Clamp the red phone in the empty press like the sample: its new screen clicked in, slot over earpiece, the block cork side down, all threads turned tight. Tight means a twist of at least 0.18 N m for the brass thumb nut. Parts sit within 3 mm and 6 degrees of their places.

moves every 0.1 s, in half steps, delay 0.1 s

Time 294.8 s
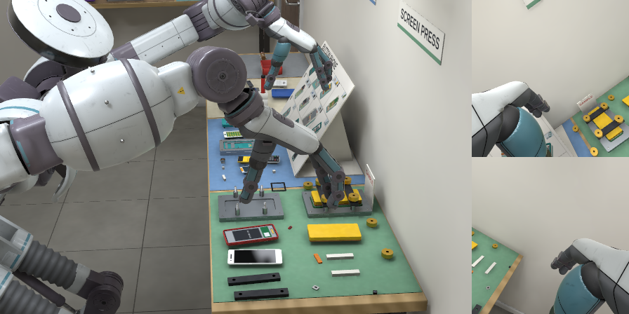C527 R522632479500600499600500498119t521486652i530630654m506630655e390606443 L538636626500600499400500501119t522514652i530370654m506370654e477621730

hold
R497508514500490500500t500503501i500497501m500496500 L490510512500506500500t500497501i500503501m500504500
R494522536500476500500t500507501i500493501m500493500 L473524531500516500500t500493501i500507501m500507500
R489538564500462500500t500510501i500490501m500490500 L455540552500526500500t500490501i500510501m500510500
R484550585500450500500t500511500i500490500m500490500 L440554570498536501500t500490500i500510500m500511500
R481558594500440500500t500510500i500491500m500489500 L429562581499542503500t499490500i500509500m500511500e408562604
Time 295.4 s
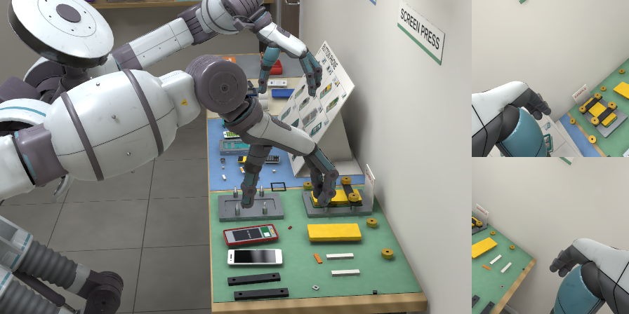C527 R519640491501600499597500525102t522497653i530618655m506620654e392612441 L529644636501600500402501519102t522503653i530382655m506381654e467630744

R480560599502436499500t500510500i500490500m500489500 L426566584499542503500t499490500i500510500m500511500e389556604
R481564600503436501500t500510500i500490500m500489500 L427564581498542501500t500489500i500510500m500510500
R481566600503436501500t500506500i500491500m500495500 L430564578501542502500t500498500i500499500m500501500
R483562600503434501500t500504500i500497500m500495500 L437556572501538502500t501491500i500504500m500503500
R483564600503434501500t500501500i500501500m500499500 L446548562499532503500t500499500i500501500
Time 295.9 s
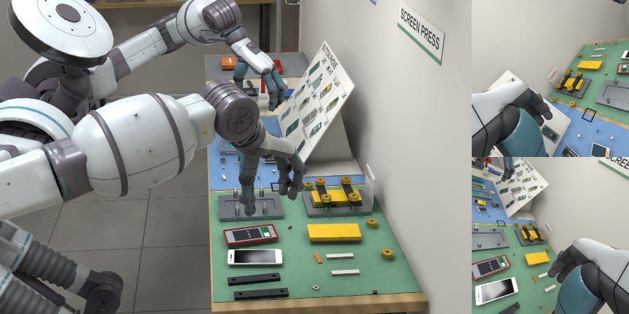C527 R514656518501600499565500576076t521509653i530605655m506607654e401613442 L510661657501600501416501555080t521491653i530390655m506391654e437644767

R481564600503436501500t500508500i500496500m500496500 L458538549499524503500t500496500i500503500m500505500
R481564600503436501500t500501500i500499500m500498500 L471528536499518503500i500503500
R483564600501436502500t500503500i500498500m500498500 L482518521499512503500
R483566600501436502500t500498500i500501500m500501500 L493508509i500500499
R485568595503440501500t500499500m500501500 Lt500488499i500506499m500505499
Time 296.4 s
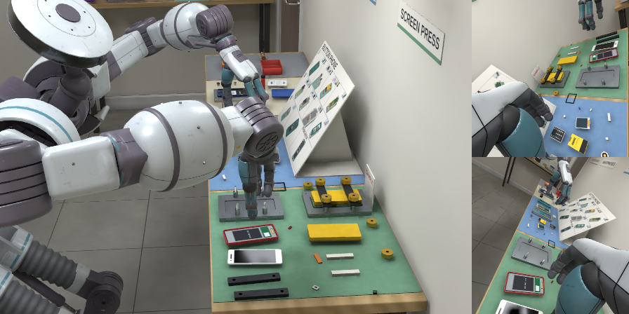C527 R509674545501600499511501599070t522513653i530603655m506604655e422606450 L502667666500600500426500567072t521488653i530395655m506396654e422647773

R486570584503446501500 Lt500499500i500501500m500501500
R489572559503460501500 Lt500502500
R493572532501480502500
R498562511500492500500
R499548503
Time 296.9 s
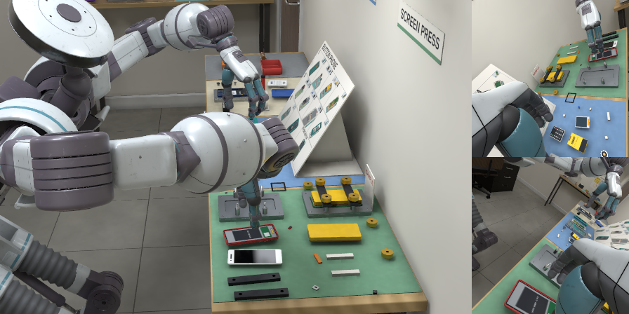C527 R506692559500600499480501598072t521512653i530604655m506604655e440608457 L502668666500600500426500567069t521486653i530397655m506397654e422647773

R500530500
R500512500
R500502500
hold
hold
R500502500
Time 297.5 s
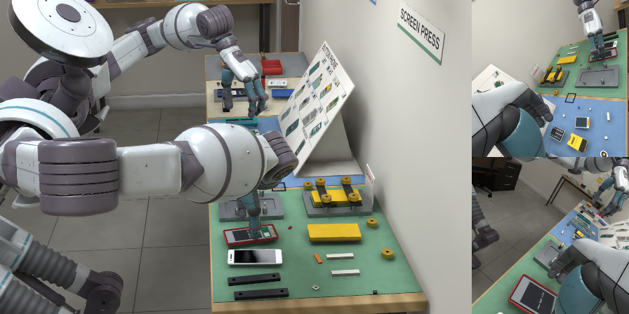C527 R506696559500600500480500598072t521512653i530604655m506604655e441610457 L502668666500600500425500567069t521487653i530397655m506397654e422647773

R498506501
R496510501
R498510501500502500500
R497510499
R497510499
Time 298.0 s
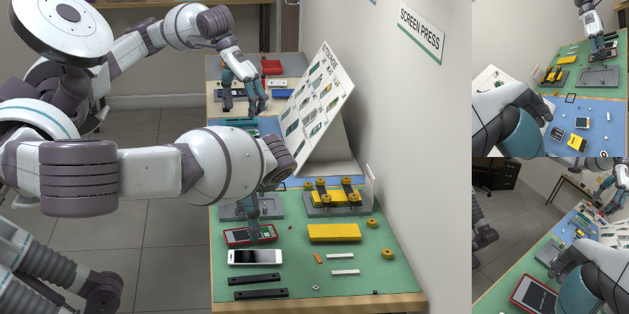C527 R506699559500600500481500598072t521512653i530604655m506604655e441611457 L502668666500600500425500567069t521487653i530397655m506397654e422647773

R498510501
R498510501
R500510500
R500510500
R500510500
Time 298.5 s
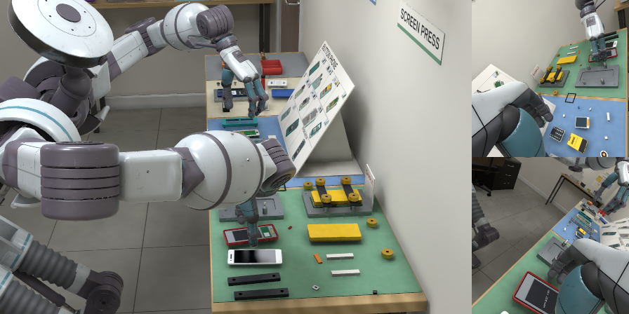C527 R505701559500600500481500598072t521512653i530604655m506604655e441612457 L502668666500600500425500567069t521487653i530397655m506397654e422647773

R500510500
R500510500
R500512500
R500512500
R500510500
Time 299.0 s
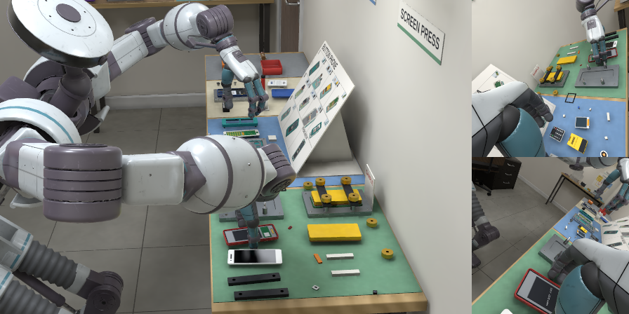C527 R505704559500600500481500598072t522512653i530604655m506604654e442613457 L502668666500600500425500567069t521487653i530397655m506397654e422647773

R500500500
Rm500499500
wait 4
Rt500502500m500499500
Rt500505500i500496500m500495500
hold
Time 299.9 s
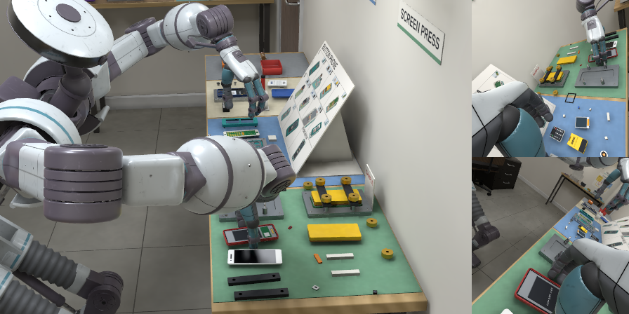C527 R505704559500600500481500598069t522514653i530603655m506602655e442613457 L502668666500600500425500567069t521487653i530397655m506397654e422647773

Rt500505500i500496500m500495500
Rt500504500i500495500m500495500
Rt500504500m500495500
Rt500504500i500495500m500495500
Rt500499500i500494500m499500500
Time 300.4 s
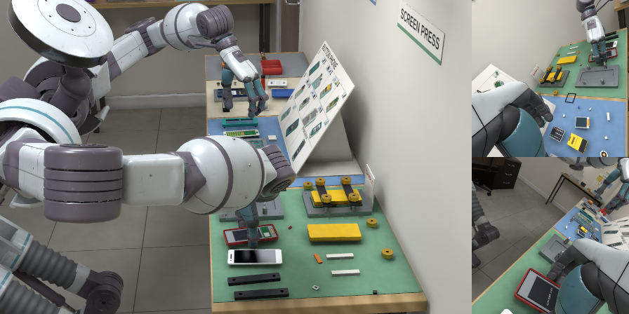C527 R505704559500600500481500598057t522519653i530597655m506595655e442613457 L502668666500600500425500567069t521487653i530397655m506397654e422647773

Ri500494500m500501500
Ri500494500
Rt500505499i500497499m500498499
Rt500511499i500496499m500496499
Rt501515498i500494498m500495499
Rt501513499i500493499
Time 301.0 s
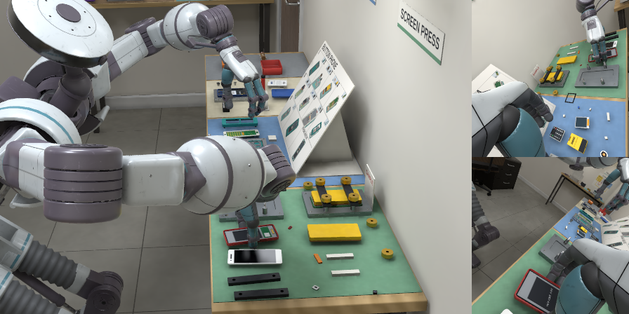C527 R505704559500600500481500598054t521520653i530593654m506594654e442613457 L502668666500600500425500567069t521487653i530397655m506397654e422647773

Ri500492499m500495500
Rm500495499
hold
R500498500
R500480500
R500458500
R499436503
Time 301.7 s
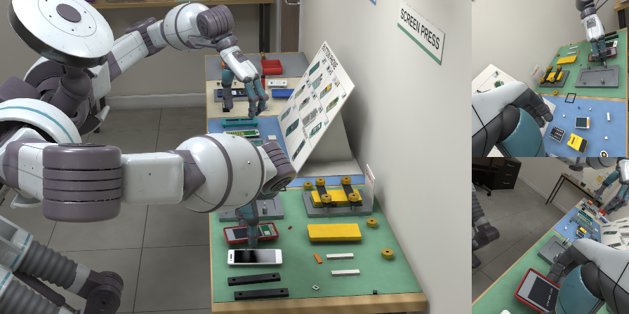C527 R505700559500600500481500598054t522519653i530593655m506593654e441612457 L503668666500600500425500567069t521487653i530397655m506397654e422647773

R499420509501500497500
R500414534502504493500
R500420564502508489500
R498442590501510485500
R497468603502512482500e520434548
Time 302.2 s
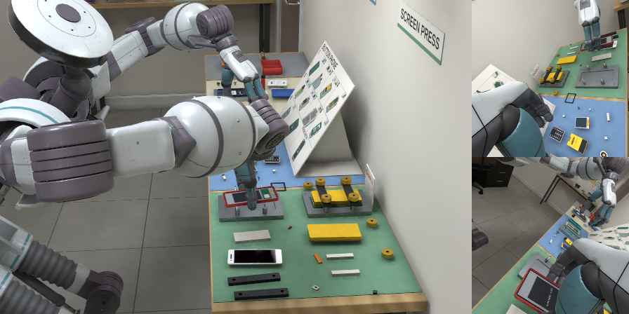C527 R506680572508600501486501599054t522519653i530593655m506593654e439601461 L502667666500600500425500567070t521487653i530397655m506397654e422647773

R496500601502512482500
R497526591502512482500
R498550565503508486500
R501562538503504490500
R501566515e533518514
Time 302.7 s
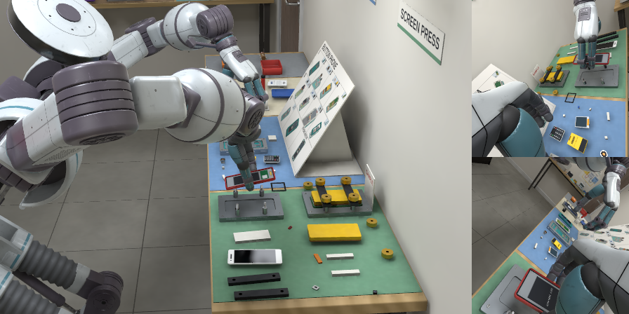C527 R505687592521598500494501600054t522519653i530593655m506593654e448588476 L502668666500600500425500567070t521487653i530397655m506397654e422647773

R499560504e528528501
R499548498e520522501
R499534498e513510506
R500518500e508506504
Re503502501
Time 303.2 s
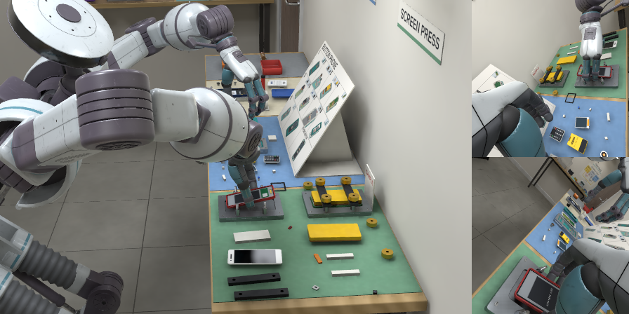C527 R505699593522598501494500600054t522519653i530593655m506593654e453592477 L502668666500600500425500567070t521487653i530397655m506397654e422647773

R500502500
hold
hold
R500502500
R500504500497500499500
R498506501e503500503
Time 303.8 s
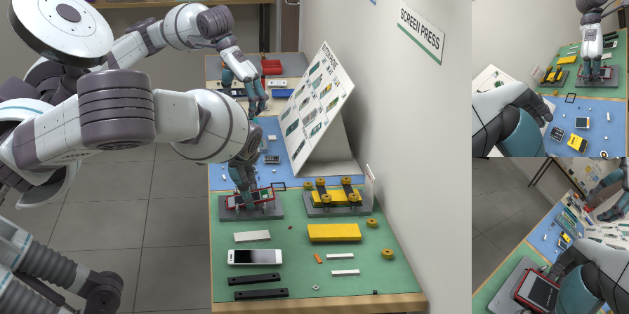C527 R505699593522598501494500600054t522519653i530593655m506593654e454592477 L502668666500600500425500567070t521487653i530397655m506397654e422647773

R498506501e503508497
R499506498e504514492
R497506499e504514492
R496506499e502510495
R496506499
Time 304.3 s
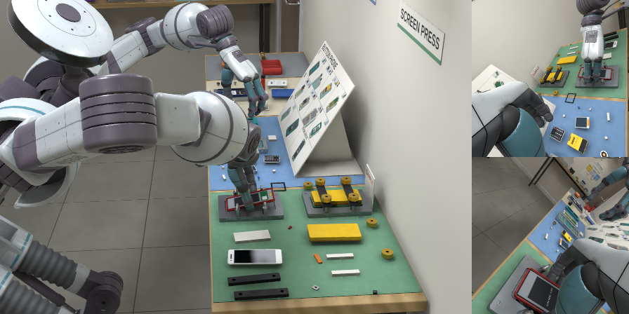C527 R505700593522597501494501600054t522519653i529593654m506593654e454595476 L502667666500600500425500567070t521487653i530397655m506397654e422647773

R496506499
hold
hold
hold
R500500500500500500500
hold
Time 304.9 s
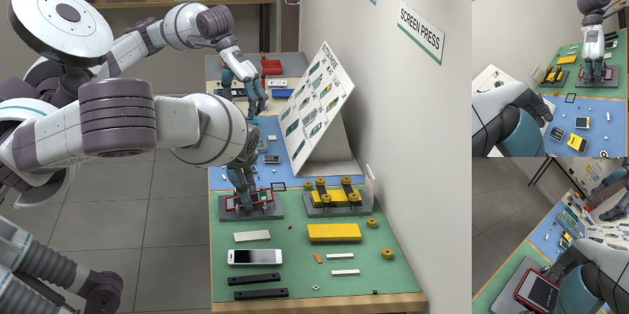C527 R504700593522597501495500600054t522519653i529593654m505593654e454595475 L502668666500600500425500567070t521487653i530397655m506397654e422647773

hold
hold
Rt501508499i500495499m500497499
Rt500502500i500499500m500499500
Rt500499500i500501500m500501500
hold
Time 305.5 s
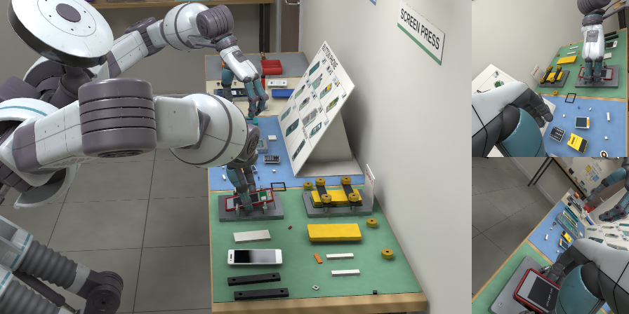C527 R504700593522597501495500600055t522518653i530593654m505594654e454595475 L502668666500600500425500567070t521487653i530397655m506397654e422647773

Ri500501500m500501500
Rt500499500i500502500m500501500
Rt500496500i500505500m500504500
Ri500509500m500506500
Rt500498500i500508500
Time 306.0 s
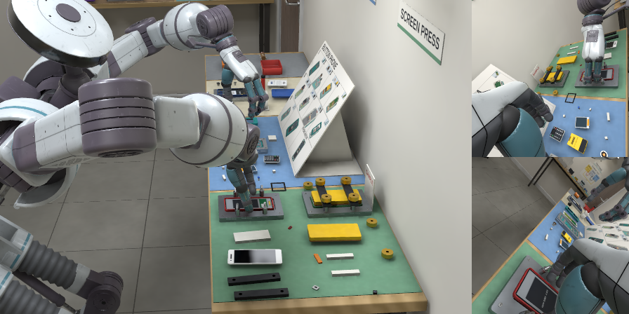C527 R504700593522597501495500600062t522515653i530597654m505597654e454595475 L502668666500600500425500567070t521487653i530397655m506397654e422647773

Ri500506500
hold
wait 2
Rt500501500i500498500
Rt500503500i500499500m500499500
R502502499499500504500t500506500i500497500
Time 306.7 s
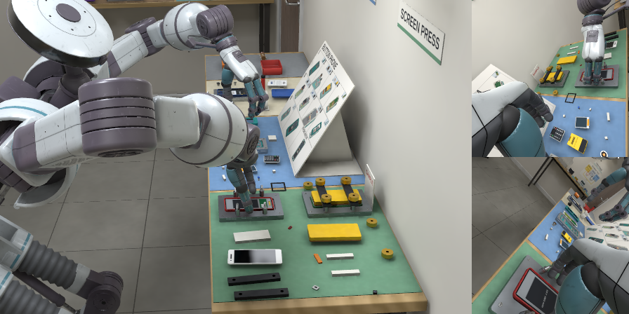C527 R504700593522597501495500600067t522515653i530603654m505601654e454595475 L502668666500600500425500567070t521487653i530397655m506397654e422647773

R504504499497500516500t499500500i500497500m501500500
R508506497498500524500t500498500m500501500
R509504497500500530500
R509504497499500528500t500499500i500498500
R506502500
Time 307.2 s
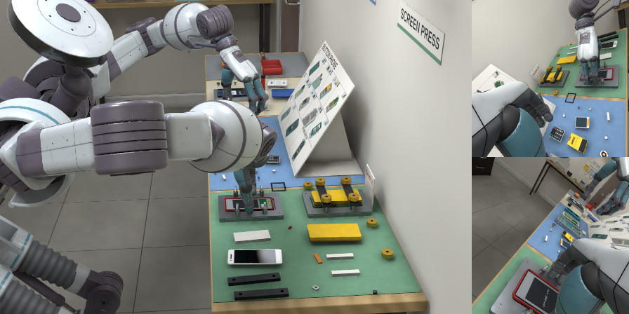C527 R505701592502600500495500600065t521516653i530601654m505601654e459605474 L503668666500600500425500567070t521487653i530397655m506397654e422647773

hold
R498500501500500500500
Rt500502500i500498500m500498500
Rt500505500i500495500m500495500
hold
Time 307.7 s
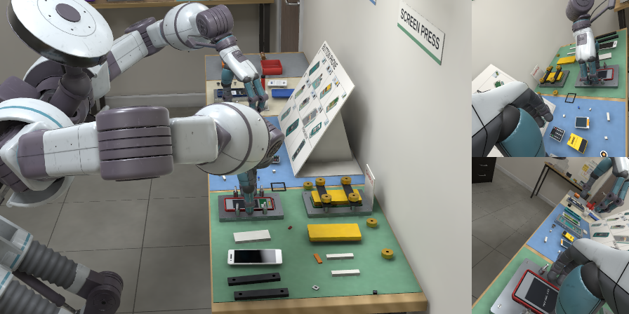C527 R505701593500600500494500600061t522517653i529598654m505599654e460605474 L502668666500600500425500567070t521487653i530397655m506397654e422647773

Rt500505500i500495500m500495500
Rt500504500i500495500m500495500
Rt500504500i500495500m500495500
Rt500499500i500501500m500495500
Rt500501500i500499500m501500500
Rt500505500i500497500
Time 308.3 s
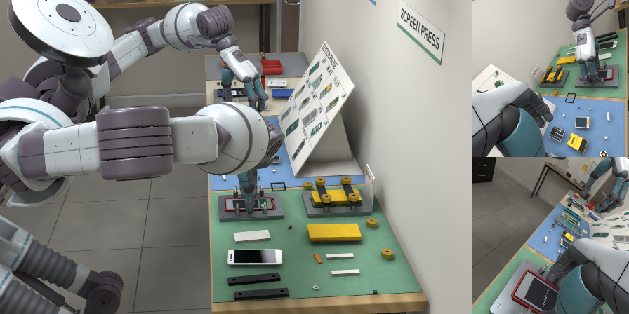C527 R505701593500600500494500600052t522521653i529593655m506592655e460605474 L502668666500600500425500567070t521487653i530397655m506397654e422647773

Rt500505499
Rt500505499i500496499m500498499
Rt500505499m499497499
hold
R504502501m500498500
R506502500
R506504500
R506504500i500498500
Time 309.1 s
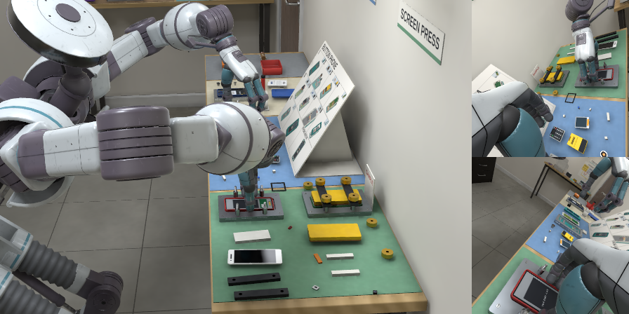C527 R506701593500600500494500600046t522525653i529591654m506591654e460605474 L502667666500600500425500567070t521487653i530397655m506397654e422647773

Rt500499500i500502500m500502500
R504504501t500494501i500507501m500507501
Rt500491501i500509501m500509501
Rt499491500i500508500
Rt499493500i500506500
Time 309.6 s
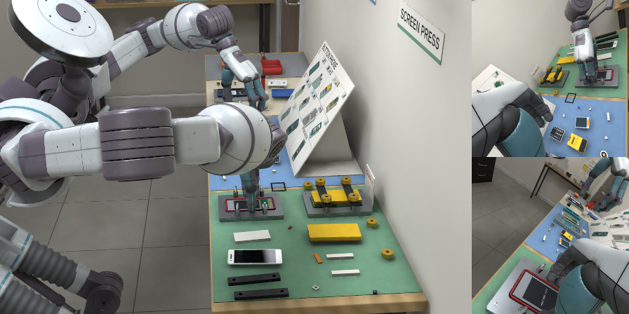C527 R507701593500600500494500600059t522519654i530597655m506598655e461606475 L502668666500600500425500567070t521487653i530397655m506397654e422647773

Rm500502500
Rt500499500i500501500
Rt500501500i500499500m500502500
Rm500502500
R500500500t501502500
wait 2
R500474500m500499500
